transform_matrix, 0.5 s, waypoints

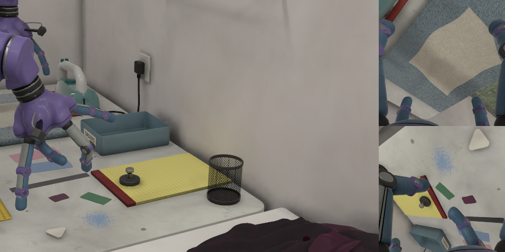R 530 -440 124, 44 -4 -90, -33 92 -20, 52, tips 0 -42 174, 145 0 157, 0 30 164, -145 0 157. L 604 258 151, 0 0 -100, 0 -100 0, 195, tips 0 110 179, 110 0 179, 0 -110 179, -110 0 179. Camera 111 -1534 621, 51 79 -33, 85 -53 5
right matrix: -0.838 -0.327 0.437 0.530 -0.381 0.924 -0.041 -0.440 -0.390 -0.200 -0.899 0.124; gripper: 0.052; thumb: 0.000 -0.042 0.174; index: 0.145 0.000 0.157; middle: 0.000 0.030 0.164; ring: -0.145 0.000 0.157
left matrix: 1.000 0.000 0.004 0.604 0.000 -1.000 0.001 0.258 0.004 -0.001 -1.000 0.151; gripper: 0.195; thumb: 0.000 0.110 0.179; index: 0.110 0.000 0.179; middle: 0.000 -0.110 0.179; ring: -0.110 0.000 0.179

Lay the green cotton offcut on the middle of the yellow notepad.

right matrix: -0.765 -0.446 0.465 0.581 -0.544 0.834 -0.094 -0.394 -0.346 -0.325 -0.880 0.095; gripper: 0.033; thumb: 0.000 -0.025 0.162; index: 0.145 0.000 0.158; middle: 0.000 0.025 0.163; ring: -0.145 0.000 0.158
left matrix: 1.000 0.000 0.004 0.604 0.000 -1.000 0.000 0.258 0.004 0.000 -1.000 0.151
